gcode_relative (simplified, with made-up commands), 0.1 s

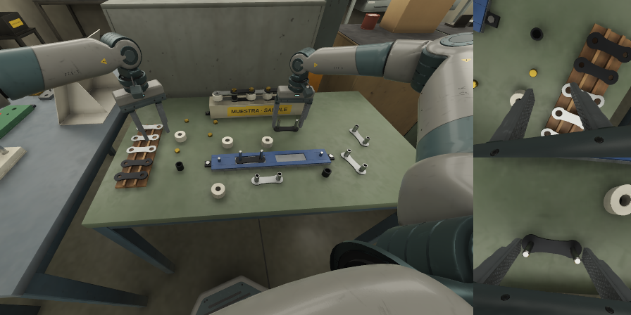R 641 -461 29, 0 0 -100, 36 93 0, 106. L 683 59 109, 0 0 -100, -26 97 0, 63. Camera 130 -30 533, 61 -23 -75, -36 -93 0

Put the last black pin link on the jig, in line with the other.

T1 G91 G1 X-0.3 Y0.5 Z0.0 A-0.1 B-0.1 C0.0 S75.5
